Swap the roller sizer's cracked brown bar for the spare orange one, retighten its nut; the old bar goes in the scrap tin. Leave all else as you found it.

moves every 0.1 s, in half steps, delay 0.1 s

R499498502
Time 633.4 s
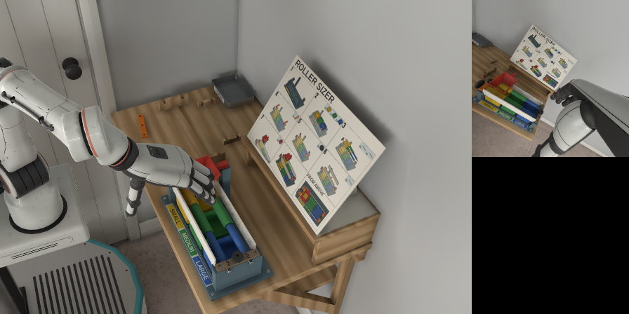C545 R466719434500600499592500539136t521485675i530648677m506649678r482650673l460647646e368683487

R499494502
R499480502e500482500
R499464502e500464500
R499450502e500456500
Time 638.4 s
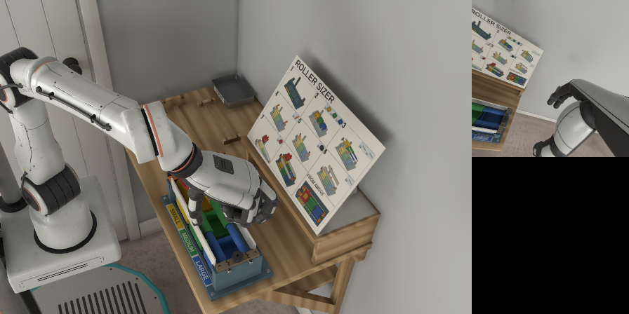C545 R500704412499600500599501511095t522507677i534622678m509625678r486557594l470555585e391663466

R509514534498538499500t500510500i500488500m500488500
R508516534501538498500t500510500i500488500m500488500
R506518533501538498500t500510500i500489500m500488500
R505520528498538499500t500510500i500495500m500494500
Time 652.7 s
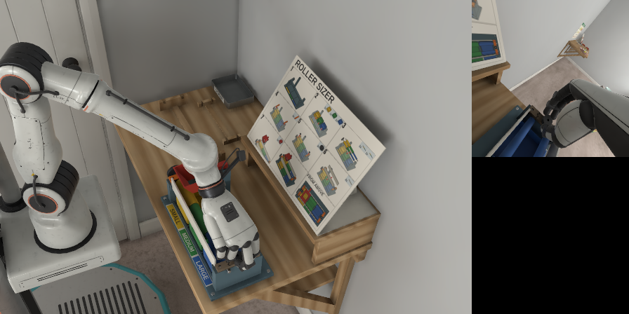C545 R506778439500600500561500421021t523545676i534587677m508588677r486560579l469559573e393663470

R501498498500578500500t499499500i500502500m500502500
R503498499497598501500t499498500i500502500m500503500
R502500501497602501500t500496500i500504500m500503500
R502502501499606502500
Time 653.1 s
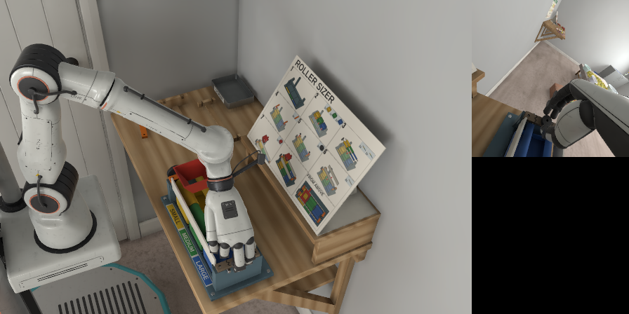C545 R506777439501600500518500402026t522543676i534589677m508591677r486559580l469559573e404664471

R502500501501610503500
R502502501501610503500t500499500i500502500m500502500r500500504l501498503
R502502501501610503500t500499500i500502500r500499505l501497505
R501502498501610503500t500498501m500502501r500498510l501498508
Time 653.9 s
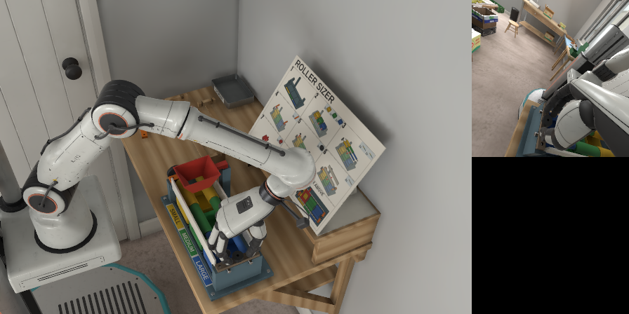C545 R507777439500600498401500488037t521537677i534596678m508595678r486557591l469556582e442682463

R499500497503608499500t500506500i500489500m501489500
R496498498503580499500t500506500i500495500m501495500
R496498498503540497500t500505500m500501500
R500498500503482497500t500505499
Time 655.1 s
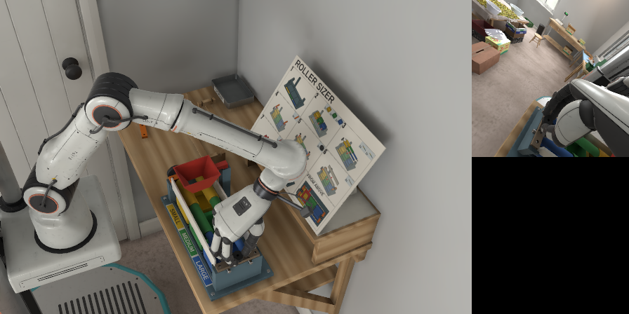C545 R507778439500600500418500442018t521546676i534585678m509587678r486557587l470556578e435677468

R497498501498390499500
R497498501500392500500i498493498r499501496l500501497
R496498498501394498500
R496498498501398498500
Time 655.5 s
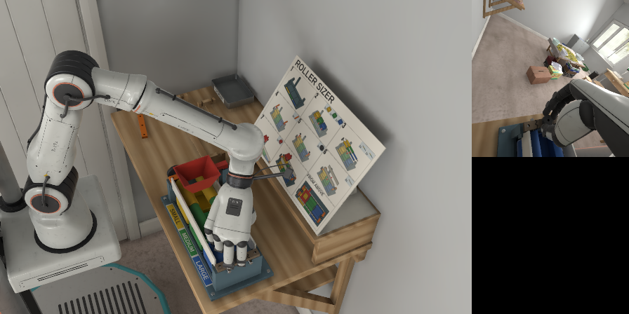C545 R507778439499600500487500401018t521546676i534585678m509587678r486558582l470558575e414667471

R496500500501402498500m500492497r500502499l500501499
R496500498500418496500
R496498498500452496500
Rr499502499
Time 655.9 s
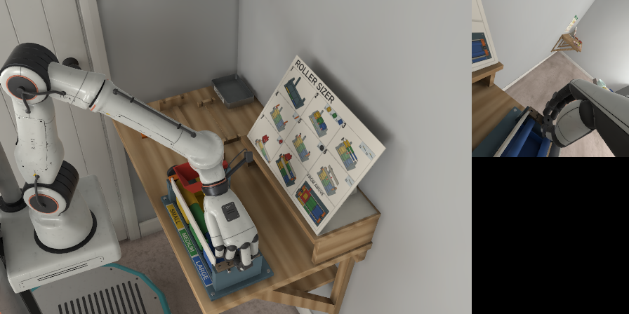C545 R507778439499600500556500417019t522546676i534585678m509586677r486560580l469559573e395663470

hold
hold
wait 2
R499500497
hold
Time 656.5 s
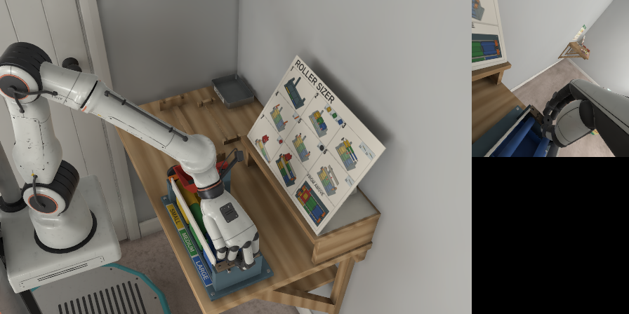C545 R506778439501600500561499421019t522546676i534585678m509586678r485561580l469559573e392663470

hold
R498500499500496500500t500512497i499495498m500495498
R498498499500500500500t500503500i500499500m500499500
R500498500502536501500t500499500i500501500m500501500
R500498500499576502500t500499500i500501500m500501500
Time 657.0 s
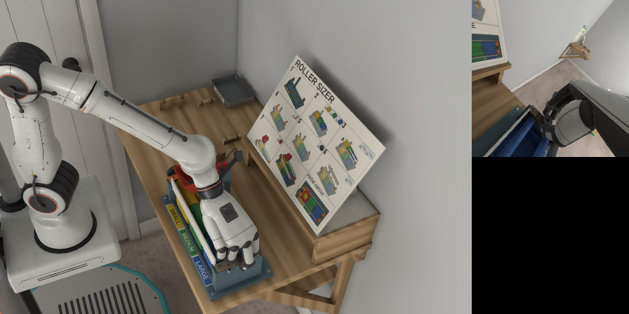C545 R506778439501600500559500419021t522545677i535586678m509587678r485561580l469559573e392663470

R502498501499596502500t500498500i499502500m500502500
R502498501499602502500t500498500i499502500m500503500
R502500501499606502500t500494500i500508500m500507500r500499502l500499502
R502500501499610502500t500493500i500507500r500499505l500499504
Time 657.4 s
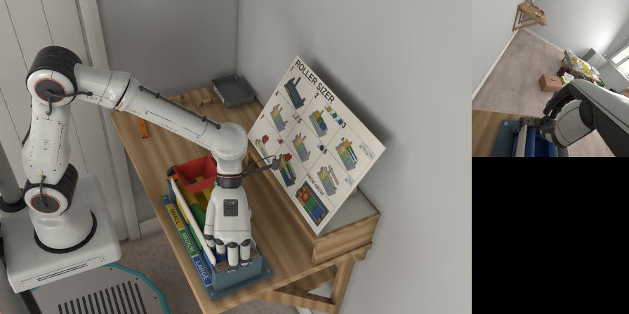C545 R506777439501600500491500400027t522541677i534589678m509590678r485561580l469559573e409665471

R502502501501610503500t500496500m500504500r500498505l500498504
R503502499501610503500t500500499r500498509l501498507
R503502499501608503500t500501500l501498506
R500500500501608503500r500501505l500501504
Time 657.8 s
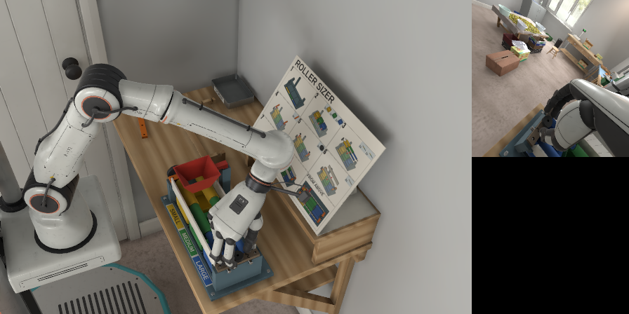C545 R507777439501600499421500439037t522537676i534595678m509595678r486558588l469556580e431675469

R499500497502610501500r500500503l501500502
R499500497503612499500t500501500i500498500m500499500r500499503l501499503
R499500497503608499500t500507500i500494500m500494500
R499500497503608499500t500512500i500494500m500489500
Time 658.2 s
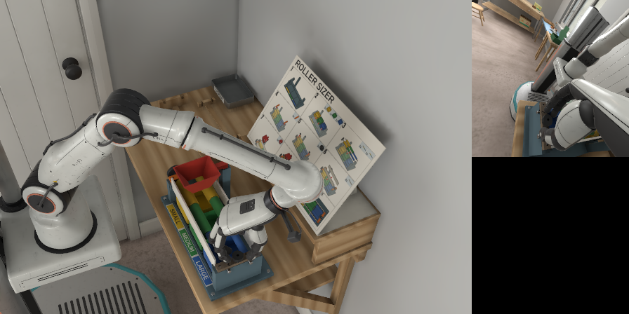C545 R507778439500600498401500516036t522537677i534594678m509595678r486558593l469556584e443684460

R498500499503584499500t499505500i500494500m500495500
R496498498503544499500t500505500i500499500
R498498499503488497500t501504499i499497499m500497499
R499498502503434497500t502512496i499494498m499493497r500500496l501501497
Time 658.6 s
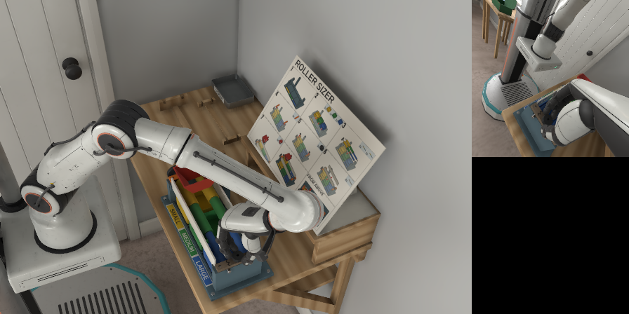C545 R507778438499600499420499560023t521545677i534590679m509589678r486557594l469555585e443685453

R499498502501402498500t502517494i499491497m499490496l501501496
R499498502498392499500t501518494i499490497r500500496
R497498501498388499500i498490497r500500496l501501496
R497496501497388501500r500500496
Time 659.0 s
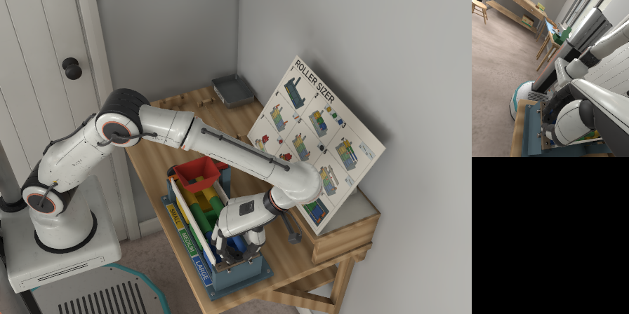C545 R507778439500600501400501494019t523547676i534589678m508587677r486557589l470556581e443684460

R498496499497388501500t500517495r500501496l501501497
R498498499498390499500r500501496l500501497
R496496498498392499500
R496496498498392499500r500501496l500501497
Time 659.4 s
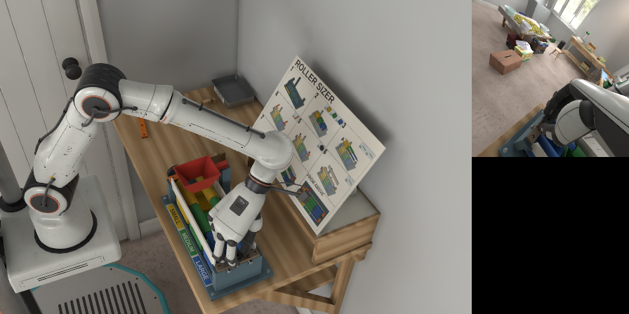C545 R507778439500600501438500421019t522547676i533588678m508586677r486558584l470558576e431674469

R496498498499392497500
R497498497499394497500r499501497l500501497
R497498497501398498500
R499498497501402498500t500518495r499502498
